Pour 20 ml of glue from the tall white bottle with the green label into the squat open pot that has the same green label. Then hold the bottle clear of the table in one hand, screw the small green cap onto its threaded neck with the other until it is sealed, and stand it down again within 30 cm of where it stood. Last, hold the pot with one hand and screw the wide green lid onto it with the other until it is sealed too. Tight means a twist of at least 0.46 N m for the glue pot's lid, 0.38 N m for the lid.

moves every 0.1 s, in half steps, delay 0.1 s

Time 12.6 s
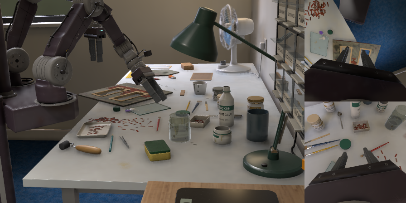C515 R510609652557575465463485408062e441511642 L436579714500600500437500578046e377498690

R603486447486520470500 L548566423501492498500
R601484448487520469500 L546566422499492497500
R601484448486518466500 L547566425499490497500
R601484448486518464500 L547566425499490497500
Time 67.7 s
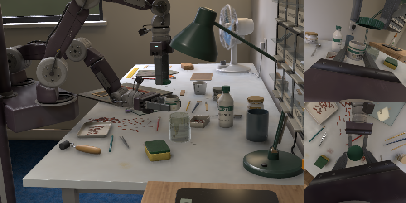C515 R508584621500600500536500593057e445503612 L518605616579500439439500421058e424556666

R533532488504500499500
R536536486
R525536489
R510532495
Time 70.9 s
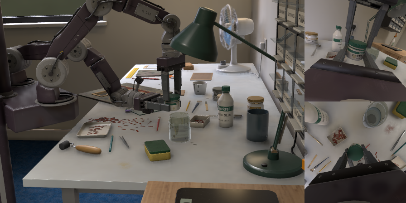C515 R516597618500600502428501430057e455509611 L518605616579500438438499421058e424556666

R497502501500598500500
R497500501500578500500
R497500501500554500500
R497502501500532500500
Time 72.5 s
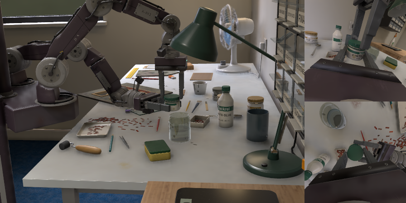C515 R516598618500600502403499523057e455509610 L518605616579501438438499421058e424556667

R497502501500516500500
R497502501500516500500
R499502502500514500500
R499500502500510500500
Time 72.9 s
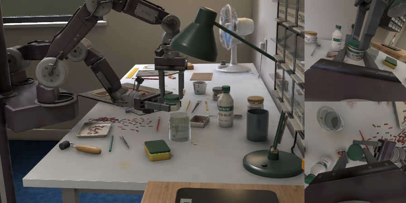C515 R515598618500600502405499533057e455509610 L518605616578501438438499422058e424556667

R497500501500508500500
R497502501501506498500
R497502501501508498500
R499500502500508500500
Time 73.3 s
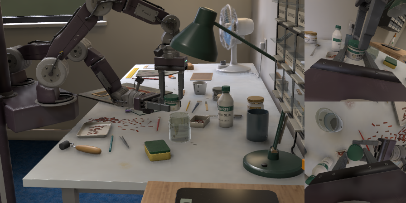C515 R515598618500600502407499536057e455509610 L518605616578501437438499422058e424556667

R499502502500508500500 L498494499501496498500
hold
R497500501500508500500
R497500501500508500500
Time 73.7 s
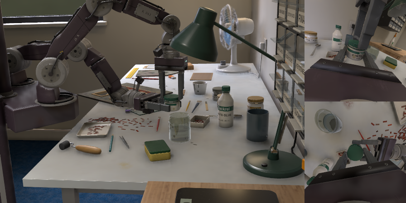C515 R515598618500600502408499539057e455509610 L518605616578501438438499422058e424556667

R499502502500508500500
R499502502500508500500
R499500502501508498500
R497498501500500500500 L497498501500500500500
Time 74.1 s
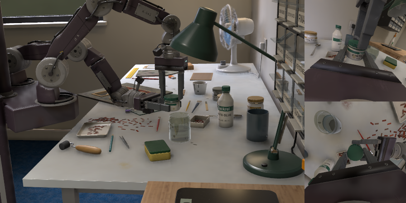C515 R515598618499600502409499542057e455509610 L518605616578501438438499422058e424556667

hold
hold
hold
hold
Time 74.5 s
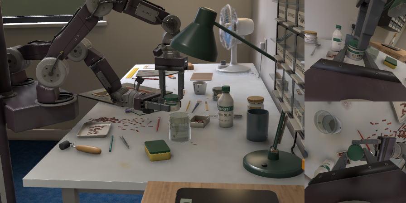C515 R516598618499600502409498542057e456509611 L518605616578501438438499422058e424556667

R496498499500500500523
hold
hold
hold
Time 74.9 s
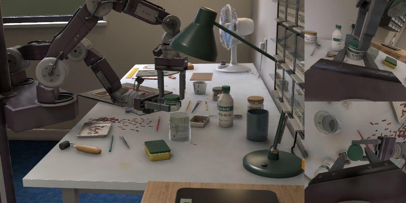C515 R515598618499600502409498542080e456509610 L518605616578501438438499422058e424556667

hold
R499502502506504496500
R499508504514508494500
R497514503520512492500
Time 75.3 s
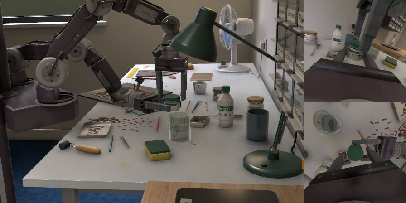C515 R516599618501600505410499544080e455509610 L518605616578501438438499422058e424556667

R496516505521514488500
R499516504519518487500
R499516504519520487500
R499516502517518487500
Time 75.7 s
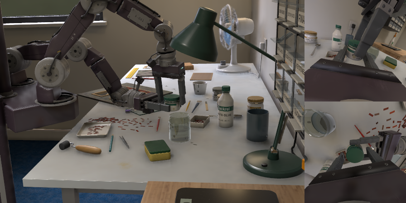C515 R516603619510598518416499553080e452507607 L518605616578501438438499422058e424556667

R498516499512518487500
R498508499507512492500
R497502501
hold
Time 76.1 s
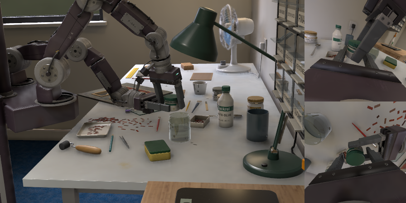C515 R516606619519595524422500562080e450505604 L518605616578501438438499422058e424556667

R497498501
R498498499500500500460
R498498499500500500460
R497498501500500500460
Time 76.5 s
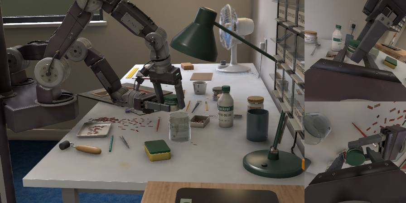C515 R516606619519595524422500562079e450505604 L518605616578501438438499422058e424556667

R497496501500500500460
R496496501500500500490
R496498501500500500490
R497498501500500500490
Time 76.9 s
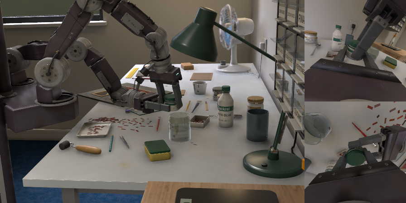C515 R516606619519595524422500562058e450505604 L518605616578501438438499422058e424556667

R497498501
hold
hold
hold
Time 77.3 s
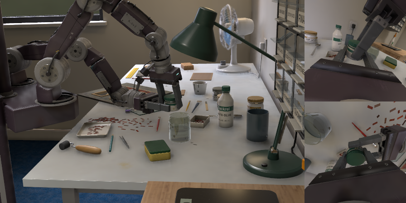C515 R516606619519595524422500562058e450505605 L518605616578501438438499422058e424556667

L498496499500500500522
hold
hold
hold
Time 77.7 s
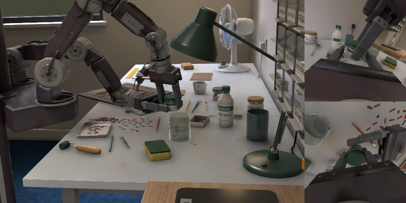C515 R516606619519595524422500562058e450505605 L518605616578501438438499422080e424556667

R504494495 L491498503
R519488481500502500500 L476498515
R539480464500508500500 L459498531502500501500
R554466448500520500500 L444500545
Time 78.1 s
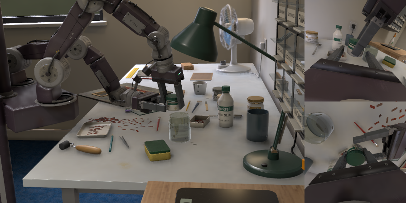C515 R519604616519595524422499563058e451506604 L515605618578501438438499422080e424554667

R564460432500534500500 L438498549
R569468421500544500500 L445498541499502497500
R573482416500548500500 L459498529
R576494413498550499500 L479498514498500499500
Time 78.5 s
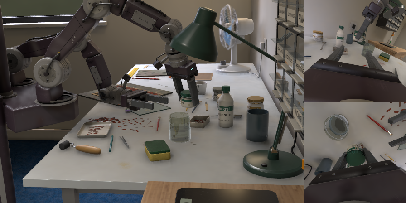C515 R533598602523595520441498580058e456510599 L504605628578501438438499422080e423547673

R574504412496552499500
R572518414497554497500
R567536423497554495500
R554560435497550495500
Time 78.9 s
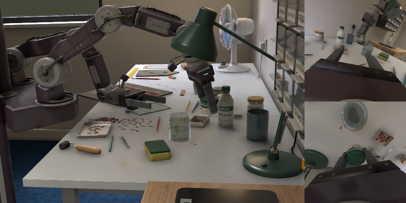C515 R548601583528596509475498597058e467522593 L503605629578501438438499422080e423546674

R541576452497540495500
R523580474497524495500
R509570490499510497500
R501548498
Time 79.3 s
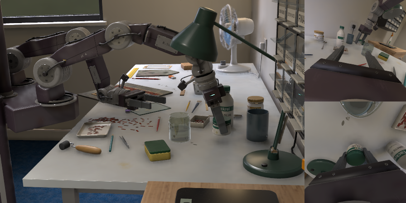C515 R556617575531595501498500600058e474535590 L503605629578501438438499422080e423546674

R498528499
hold
hold
hold
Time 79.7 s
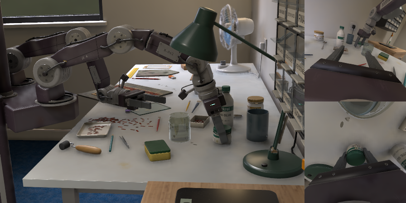C515 R556622574531595501499500600058e475538589 L503605629578501438438499422080e423546674

R497498501500502500522
hold
hold
hold
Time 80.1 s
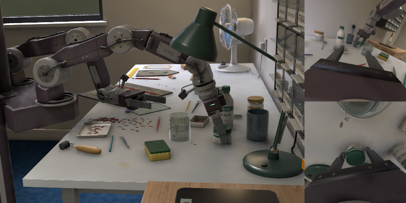C515 R556622574531595500500500600080e476538589 L503605629578501438438499422080e423546674

R496490501
R492476499
R487456500
R481438500
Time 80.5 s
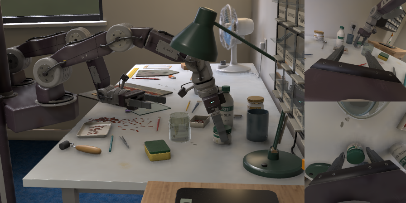C515 R555619574531595500500500600080e475537590 L503605629578501438438499422080e423546674

R479426500
R479422502
R481430500
R485444501
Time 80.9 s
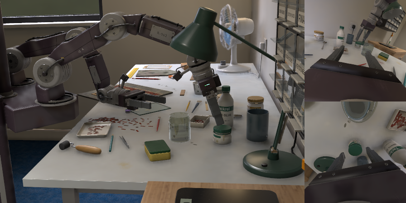C515 R552604574531595500500500600080e470528590 L503605629578501438438499422080e423546674

R489462501
hold
R496494501
hold
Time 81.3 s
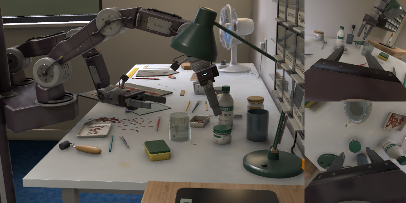C515 R550598574531595500500500600080e468524591 L503605629578501438438499422080e423546674

hold
hold
hold
R498498499
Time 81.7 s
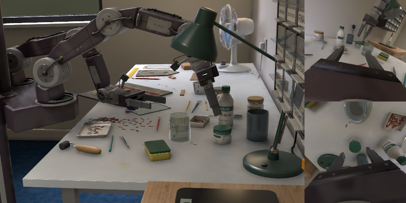C515 R550598575531595500500500600080e468524591 L503605629578501438438499422080e423546674

hold
hold
hold
hold
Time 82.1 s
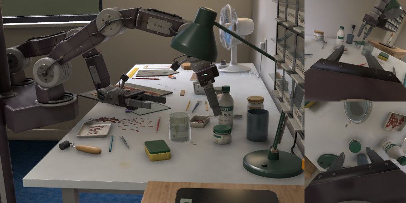C515 R550598574531595500500500600080e468524591 L503605629578501438438499422080e423546674

hold
hold
hold
hold
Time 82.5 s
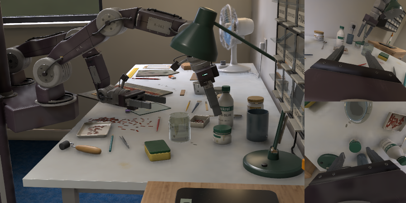C515 R550598574531595500500500600080e468524591 L503605629578501438438499422080e423546674

hold
hold
hold
hold
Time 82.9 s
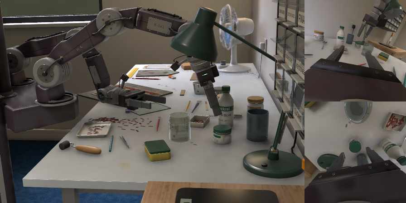C515 R550598574531595500500500600080e468524591 L503605629578501438438499422080e423546674

done
